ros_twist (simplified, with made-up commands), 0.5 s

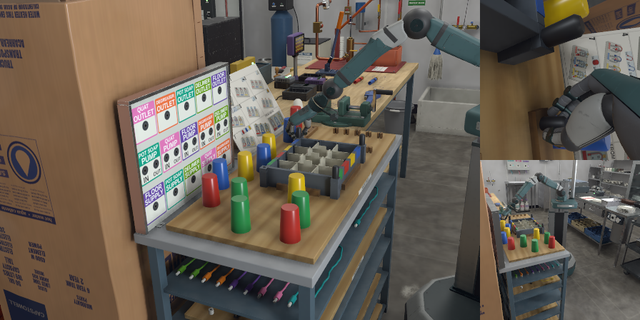R 338 -648 54, -25 -34 -91, 80 -60 0, 15, tips 15 30 125, 24 60 126, 7 60 126. Base. Camera 1746 520 689, -63 -68 -37, -72 70 -5

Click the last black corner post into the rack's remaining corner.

twist: {linear: {x: 0.000, y: 0.001, z: 0.017}, angular: {x: 0.00, y: 0.00, z: 0.00}}
gripper: {position: 0.000}
thumb: {thumb_x: 0.002, thumb_y: 0.021, thumb_z: -0.005}
index: {index_x: -0.002, index_y: -0.007, index_z: -0.004}
middle: {middle_x: -0.001, middle_y: -0.004, middle_z: -0.004}
cmd_vel: {linear: {x: 0.000, y: 0.000}, angular: {z: 0.000}}
